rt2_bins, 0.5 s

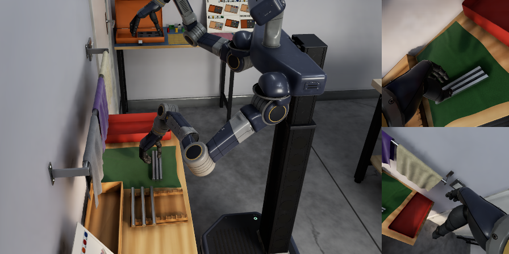R 484 -342 492, 0 0 -100, 100 0 0, 96, tips 15 -12 123, 21 106 124, 4 106 125, -13 107 122, -28 104 102. L 482 -16 60, -22 0 -97, -97 0 22, 26, tips 15 -26 125, 21 -68 126, 4 -68 125, -13 -68 121, -28 -69 110. Base. Camera 492 1303 1057, -11 -83 -54, -99 12 1

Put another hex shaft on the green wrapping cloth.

0 128 128 128 128 128 128 0 128 128 128 128 128 128 128 128 128 128 128 128 128 128 128 131 192 142 127 92 129 184 128 128 128 128 128 128 128 128 128 128 128 128 128 128 128 128 128 128
